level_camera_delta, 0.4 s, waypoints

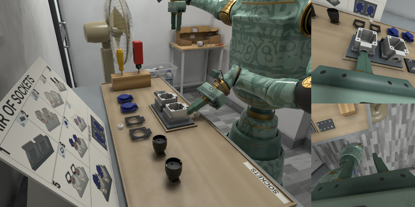R 101 114 1090, 0 100 0, -31 0 95, 54. L 117 351 644, -82 51 -26, -31 -1 95, 0. Base. Camera 1236, -1 44 90, 100 2 0

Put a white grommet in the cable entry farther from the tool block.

R499501500500500500500 L493499497499500501500 B500500500
